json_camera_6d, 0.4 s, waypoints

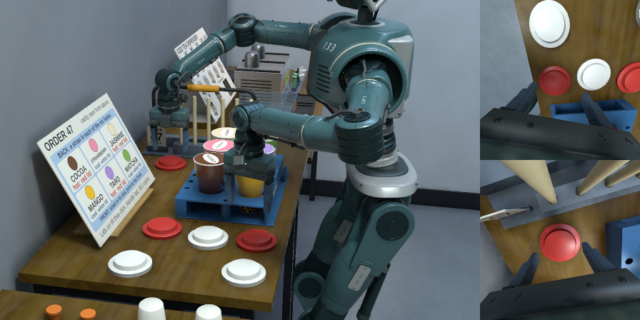R -211 -39 1967, -1 92 38, 98 8 -17, 83. L 20 98 1497, -1 92 38, -87 -19 45, 85. Base. Camera 769, 1 -93 -38
{"right": {"position": [-0.211, -0.039, 1.967], "rotation": [0.188, -0.375, 0.908, 0.982, 0.084, -0.169], "gripper": 0.083}, "left": {"position": [0.020, 0.098, 1.497], "rotation": [-0.489, 0.330, -0.807, -0.872, -0.190, 0.451], "gripper": 0.085}, "base": [0.000, 0.000, 0.000]}

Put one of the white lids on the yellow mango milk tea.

{"right": {"position": [-0.211, -0.039, 1.967], "rotation": [0.188, -0.376, 0.908, 0.982, 0.084, -0.169], "gripper": 0.083}, "left": {"position": [0.014, 0.195, 1.402], "rotation": [-0.189, 0.375, -0.908, -0.982, -0.080, 0.171], "gripper": 0.085}, "base": [0.000, 0.000, 0.000]}
